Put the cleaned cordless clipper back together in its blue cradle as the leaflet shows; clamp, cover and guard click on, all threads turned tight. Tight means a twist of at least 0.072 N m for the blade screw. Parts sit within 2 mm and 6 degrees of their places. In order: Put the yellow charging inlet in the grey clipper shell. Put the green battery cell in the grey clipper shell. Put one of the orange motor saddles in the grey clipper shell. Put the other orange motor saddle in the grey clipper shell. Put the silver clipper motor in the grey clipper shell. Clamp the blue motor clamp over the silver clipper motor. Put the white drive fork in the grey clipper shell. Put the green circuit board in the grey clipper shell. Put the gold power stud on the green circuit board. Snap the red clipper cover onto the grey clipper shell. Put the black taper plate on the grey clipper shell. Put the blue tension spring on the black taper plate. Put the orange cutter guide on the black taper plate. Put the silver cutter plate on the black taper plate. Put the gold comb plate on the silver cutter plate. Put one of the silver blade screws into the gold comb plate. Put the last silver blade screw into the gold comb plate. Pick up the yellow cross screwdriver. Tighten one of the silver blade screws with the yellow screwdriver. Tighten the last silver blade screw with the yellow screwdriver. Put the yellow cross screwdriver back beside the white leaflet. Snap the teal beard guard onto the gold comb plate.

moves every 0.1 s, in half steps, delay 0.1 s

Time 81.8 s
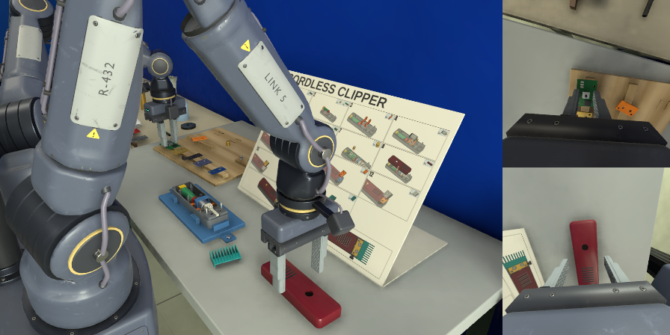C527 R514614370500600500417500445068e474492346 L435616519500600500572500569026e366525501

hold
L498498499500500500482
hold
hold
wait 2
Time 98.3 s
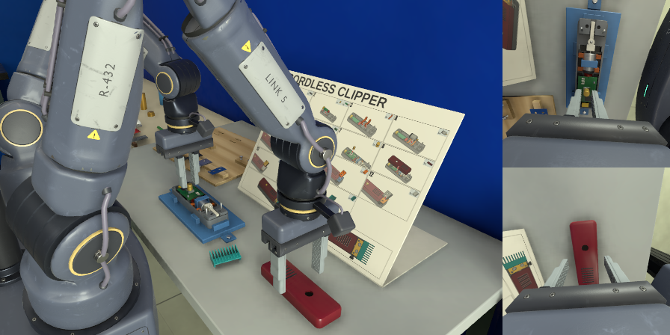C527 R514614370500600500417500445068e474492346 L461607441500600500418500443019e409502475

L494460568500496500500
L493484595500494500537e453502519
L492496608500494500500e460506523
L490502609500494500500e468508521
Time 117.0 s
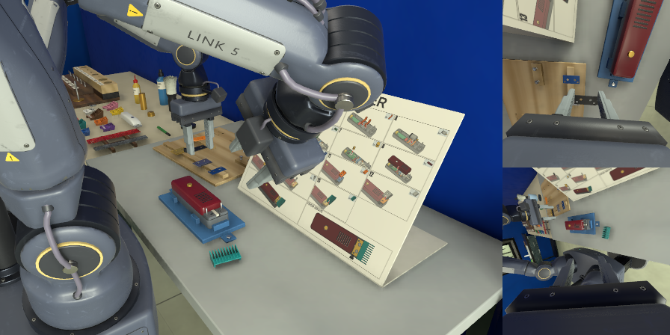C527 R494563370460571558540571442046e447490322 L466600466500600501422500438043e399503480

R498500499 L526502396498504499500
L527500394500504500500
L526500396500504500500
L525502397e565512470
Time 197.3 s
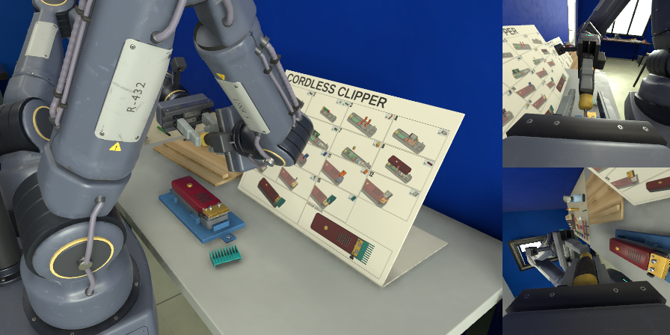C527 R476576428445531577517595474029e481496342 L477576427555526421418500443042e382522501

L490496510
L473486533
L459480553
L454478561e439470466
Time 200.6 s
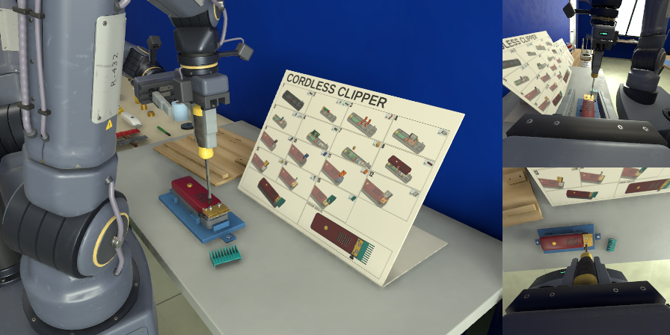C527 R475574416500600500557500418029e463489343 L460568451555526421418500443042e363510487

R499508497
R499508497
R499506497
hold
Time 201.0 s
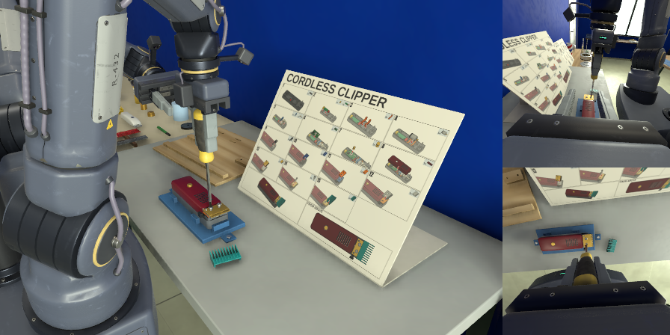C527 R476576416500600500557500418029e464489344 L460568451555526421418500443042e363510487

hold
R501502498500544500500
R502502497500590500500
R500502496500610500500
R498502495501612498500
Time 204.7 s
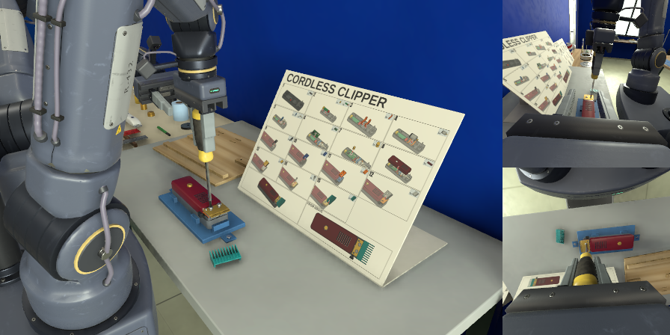C527 R475576416500600500443500582029e469491342 L460568451555526421418500443042e363510487

R498504499500488500500
hold
hold
R499504497502500501500
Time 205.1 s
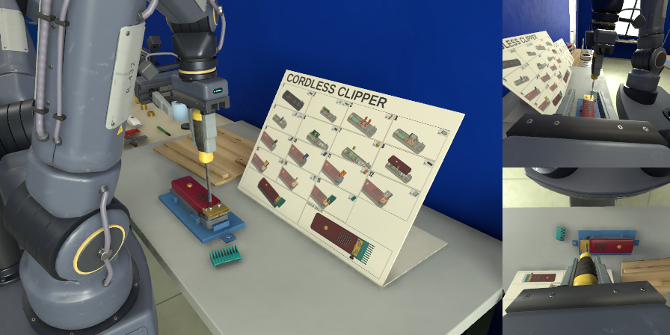C527 R475576416500600499437501577029e470491342 L460568451555526421418500443042e363510488

hold
hold
R499504497502546501500
R499504497502590501500
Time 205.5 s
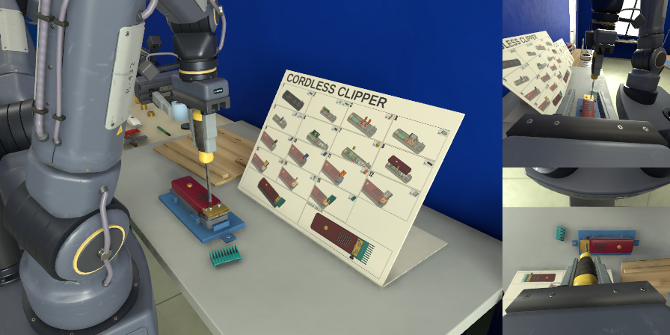C527 R475576416500600500438500579029e469491342 L460568451555526421418500443042e363510488

R497504501500608500500
R497504501500612500500
R497504501501612498500
R498504499503610499500
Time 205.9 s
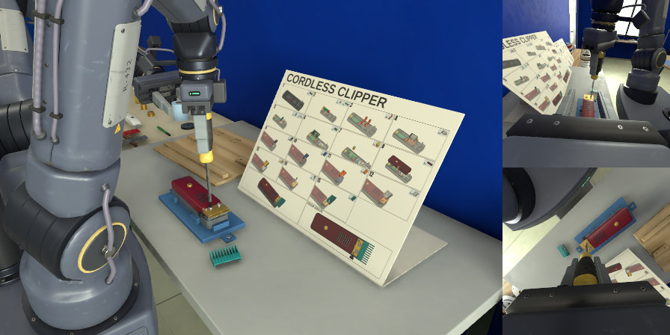C527 R475576416500600500510500599029e468491343 L460568451555526421418500443042e363510488

R501504498502610501500
R501504498502612501500
R502504501500610500500
R502504501500612500500
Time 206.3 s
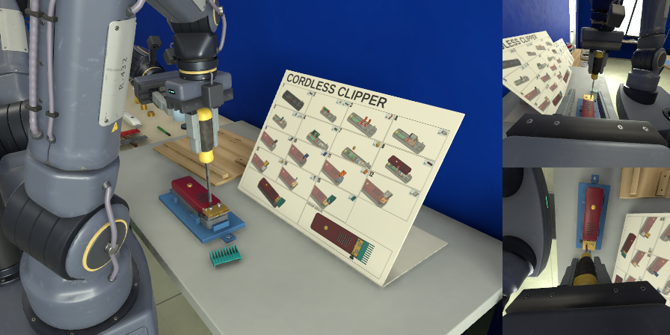C527 R475576416500600500578500563029e467490343 L460568451555526421418500443042e363510488

R502504501500612500500
R501504498501612498500
R500504496503610499500
R500504496503612499500
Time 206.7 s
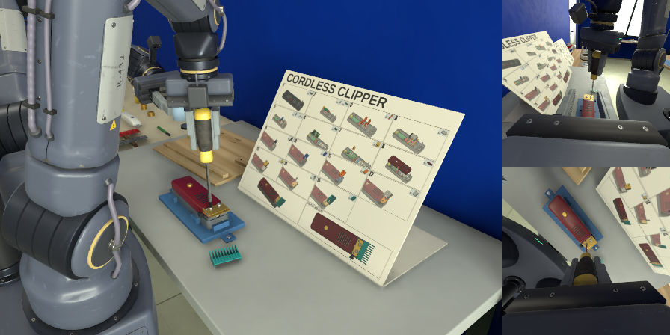C527 R475576416500600499599500489029e466490344 L460568451555526421418500443042e363510488

R503504499500612500500
R501504498500610500500
R502504497500610500500
R501504494503612499500
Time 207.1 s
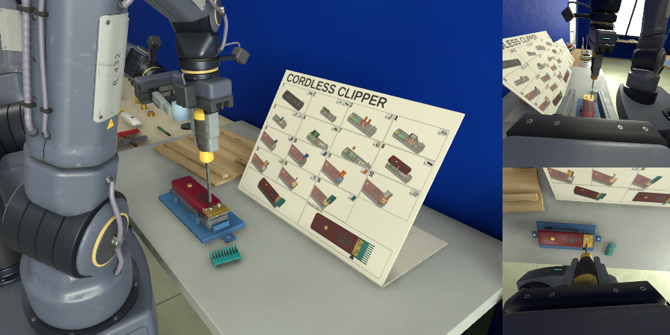C527 R476576416500600500562500422029e464489344 L460568451555526421418500443042e363510487

R499504493503612499500
R497504496501612498500
R499504497500614500500
R499504497500614500500
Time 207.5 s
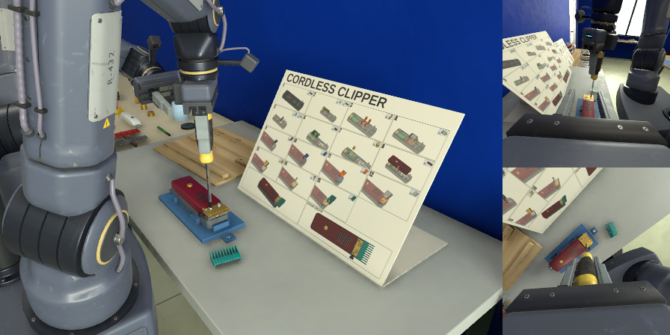C527 R476576416501600500488500401029e462489344 L460568451555526421418500443042e363510487

R500504496502612501500
R498502495502602501500
R500498496502554501500
R499492497500498500500
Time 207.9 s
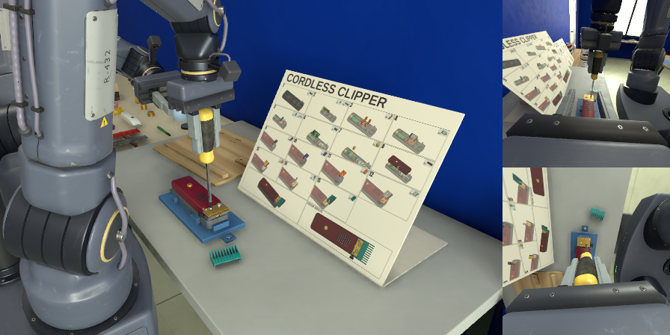C527 R476576416500600500425500434029e461488344 L460568451555526421418500443042e363510487

R501490498500442500500
R498494499501406498500
R498498499501390498500
R498498499500386500500
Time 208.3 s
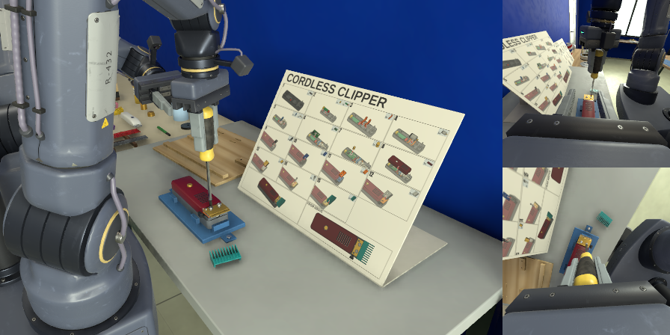C527 R476575416500600500463501407029e461489343 L460568451555526421418500443042e363510487

R498498499500386500500
R500500500500388500500
R497500501498386499500
R497498501498386499500
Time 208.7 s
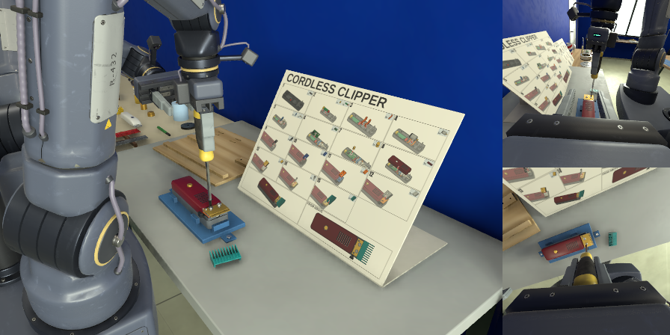C527 R476575416500600500543500410029e463489343 L460568451555526421418500443042e363510487

R498498499500386500500
R497498498500386500500
R497500498500388500500
R497500496500386500500
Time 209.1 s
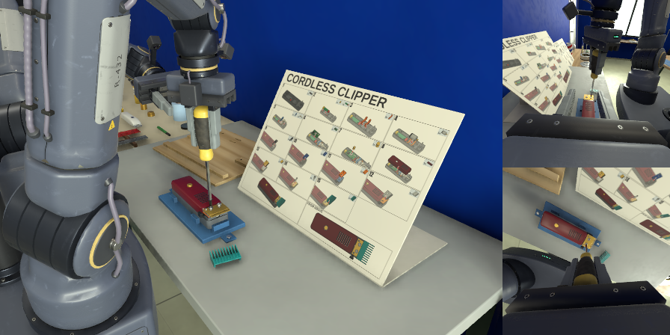C527 R475575416500600500596500471029e465489343 L460568451555526421418500443042e363510487

R497500496500384500500
R496498495501386498500
R496498495501386498500
R499498497500386500500
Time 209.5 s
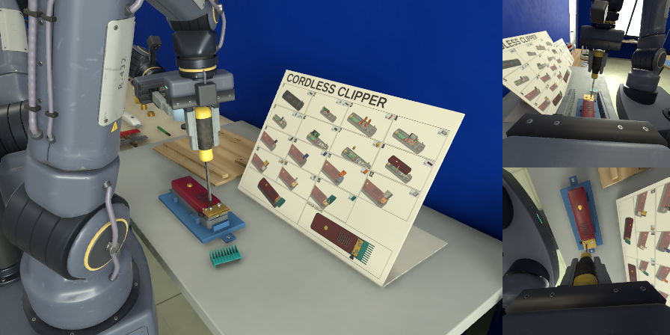C527 R475575416500600500586500551029e466490343 L460568451555526421418500443042e363510487

R500498496500388500500e502500501
R499498497500388500500
R497498496500386500500
R500500496500386500500
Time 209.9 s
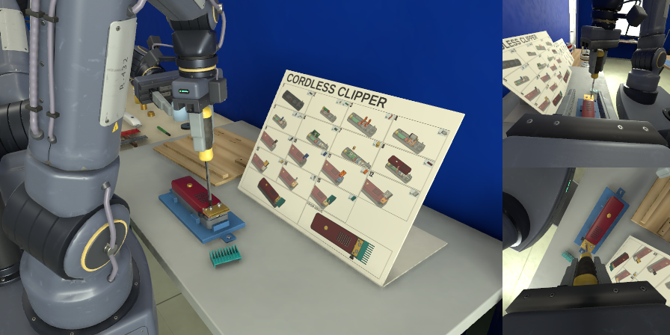C527 R475575416500600500521500598029e467490342 L460568451555526421418500443042e363510488

R498500495501386498500
R497500496501392498500
R501500498500422500500
R499504497500456500500
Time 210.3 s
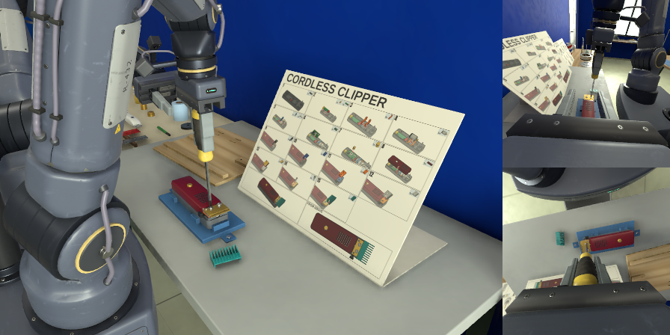C527 R475575415500600500446500584029e468491341 L460568451555526421418500443042e363510488

R499506497500474500500
R499506497500480500500
R499504497500486500500
hold
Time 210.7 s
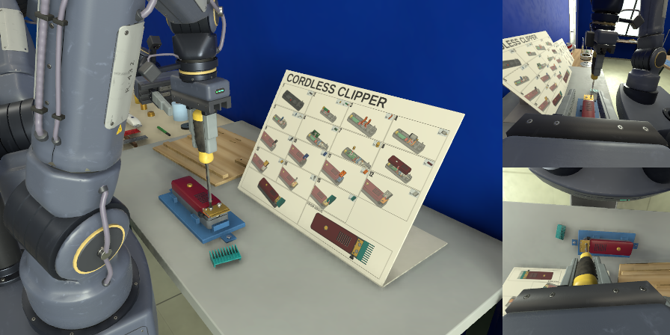C527 R475576415500600500431500572029e469491342 L460568451555526421418500443042e363510488

hold
R498504499500546500500
R499504497502592501500
R499504497502610501500
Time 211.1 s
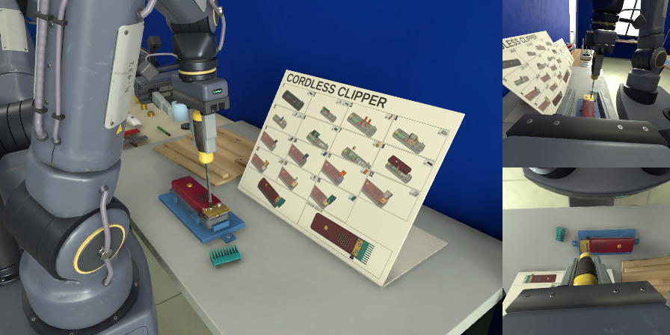C527 R475576416500600500446500584029e469491342 L460568451555526421418500443042e363510488

R497504501500614500500
R497504501500612500500
R500504500500612500500
R501504498502616501500
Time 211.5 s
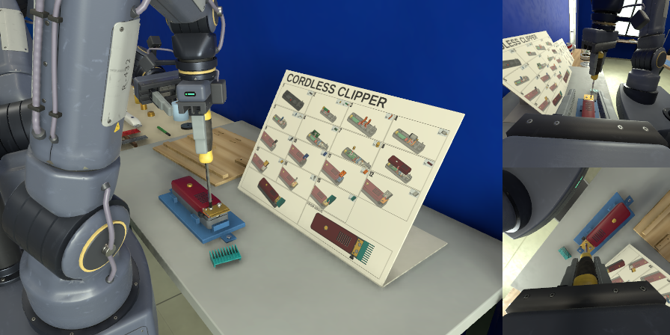C527 R475576416500600500522500597029e468490343 L460568451555526421418500443042e363510488

R501504498502614501500
R500504500500612500500
R500504500500612500500
R501504498500612500500
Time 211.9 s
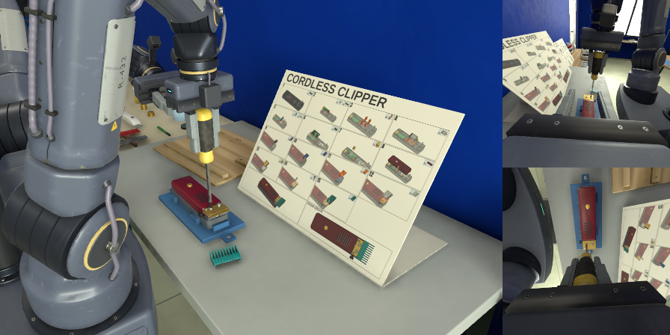C527 R475576416500600500586500552029e466490343 L460568451555526421418500443042e363510488

R498504499501614498500
R501504498500612500500
R502504497502614501500
R502504497502614501500
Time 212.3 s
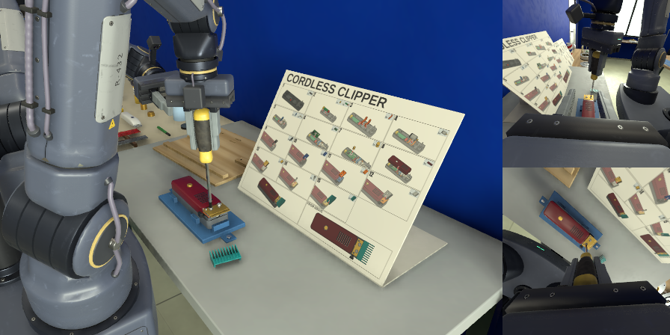C527 R475576416500600500596500473029e465489344 L460568451555526421418500443042e363510488

R501504498500614500500
R501504498500614500500
R502504497500612500500
R499504493503614499500
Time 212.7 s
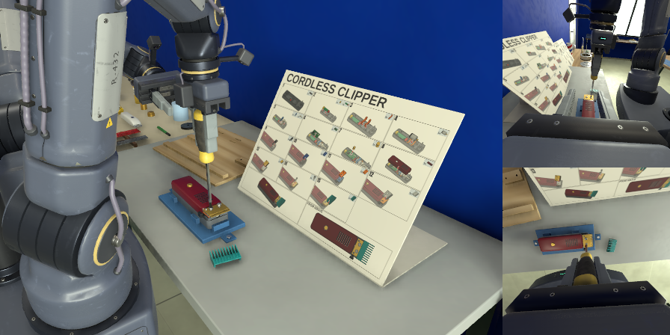C527 R476576416500600500548500412029e464489345 L460568451555526421418500443042e363510488

R499504493503614499500
R500504496500612500500
R497504496500610500500
R499504497500584500500
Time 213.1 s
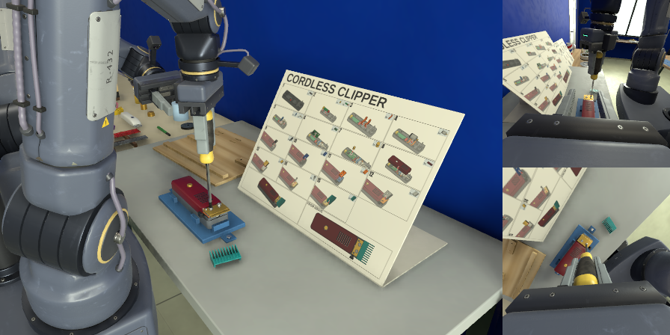C527 R476576416500600500469500405029e462488344 L460568451555526421418500443042e363510488

R499504497500556500500
R499504497500544500500
R499504497500540500500
R500504496502538501500
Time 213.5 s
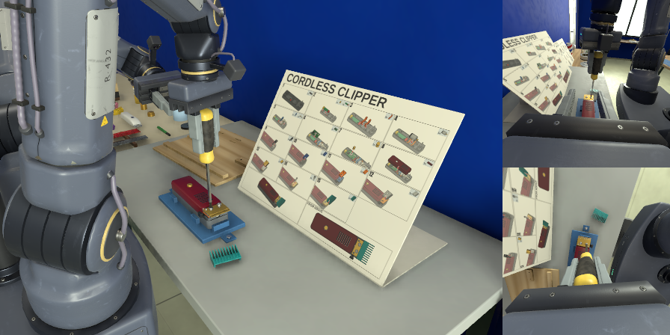C527 R476576416500600500434500425029e461488345 L460568451555526421418500443042e363510488

R498504495503532499500
R497498496501512498500
R499492497500480500500
R501492498500438500500
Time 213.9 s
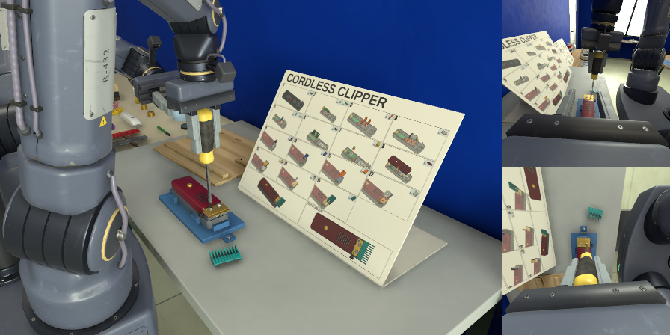C527 R476576416500600500425500434029e461488344 L460568451555526421418500443042e363510488

R500494500500406500500
R500498500500388500500
R500498500500386500500
R498498499500386500500
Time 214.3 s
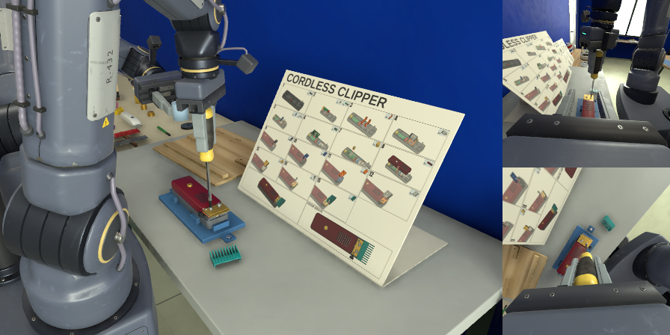C527 R476575416500600500483500401029e462488344 L460568451555526421418500443042e363510488

R497498501500386500500
R497500501500386500500
R498500499500386500500
R497498496501388498500e500500500
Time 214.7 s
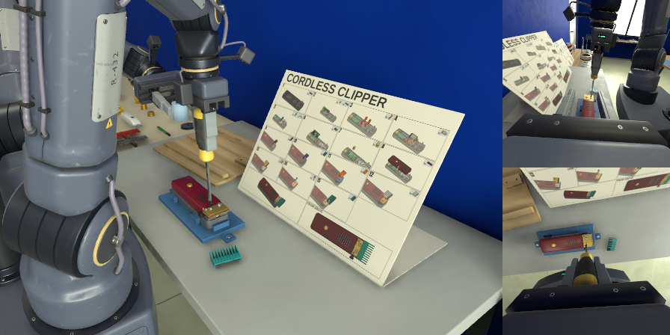C527 R476575416500600500561500421029e464489344 L460568451555526421418500443042e363510488

R496498495501384498500
R497498498500384500500
R497500501498388499500
R498500499500386500500
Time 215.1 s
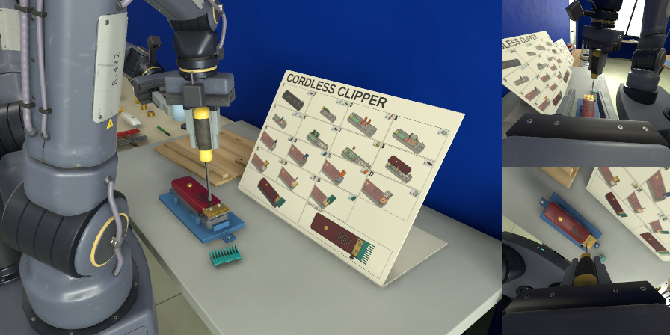C527 R475575416500600500600500491029e464489343 L460568451555526421418500443042e363510488

R497498496500386500500
R497498496500384500500
R497498496500386500500
R499498497500388500500
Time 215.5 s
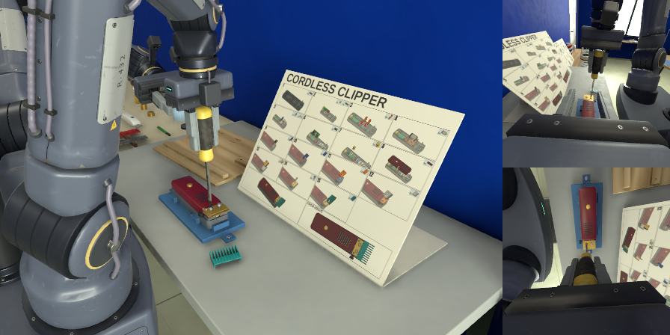C527 R475575416500600500574500568029e466489343 L460568451555526421418500443042e363510488

R497498494501386498500
R497500494501386498500
R500500496500386500500
R500498496500384500500
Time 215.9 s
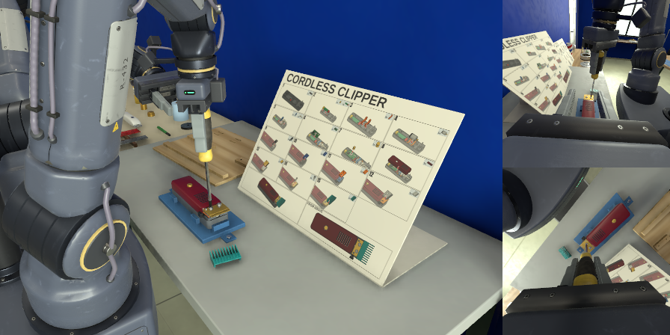C527 R475575416500600500501500600029e467490342 L460568451555526421418500443042e363510488

R500498496500392500500
R499502497500422500500
R499506497500458500500
R500506500500474500500
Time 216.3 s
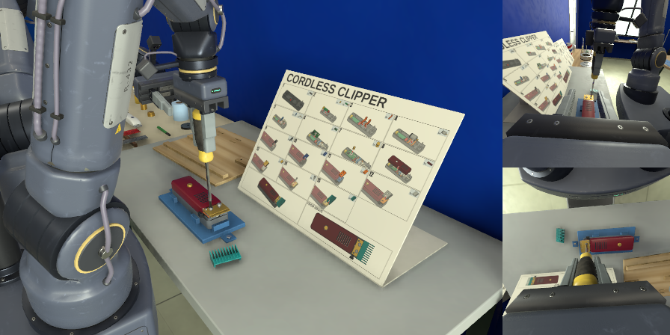C527 R475576415500600500439500579029e469491342 L460568451555526421418500443042e363510488

R499506497500480500500
R498504499500486500500
R499504497
hold
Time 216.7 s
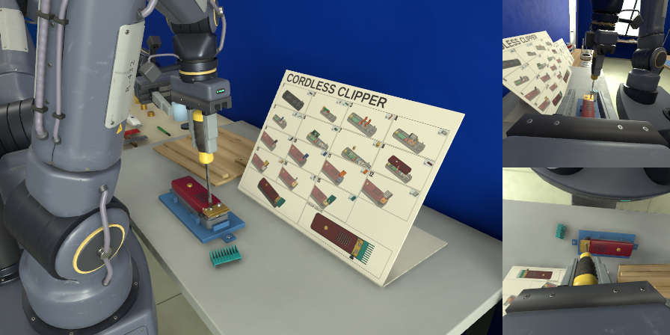C527 R475576416500600500430500571029e470491342 L460568451555526421418500443042e363510488

hold
R499504497502546501500
R499504497502592501500
R496504500501612498500
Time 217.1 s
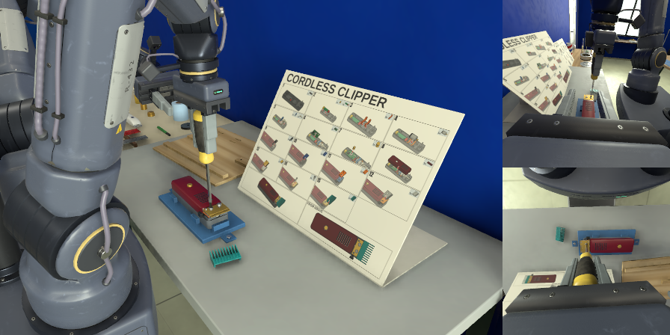C527 R475576416500600500446500584029e469491342 L460568451555526421418500443042e363510488

R496504500501612498500
R499504502500614500500
R500504500502614501500
R501504498502612501500
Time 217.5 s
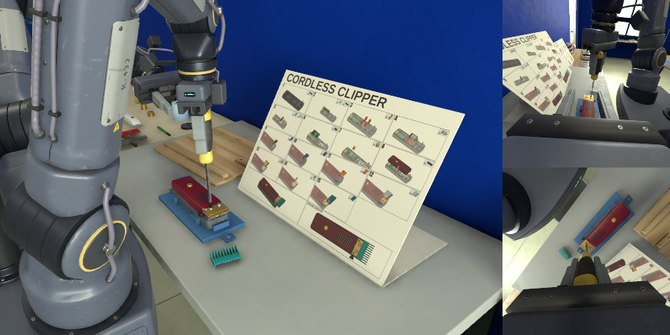C527 R475576416500600500523500597029e468490343 L460568451555526421418500443042e363510488

R499504497503612499500
R500504500500614500500
R500504500500614500500
R500504500500612500500
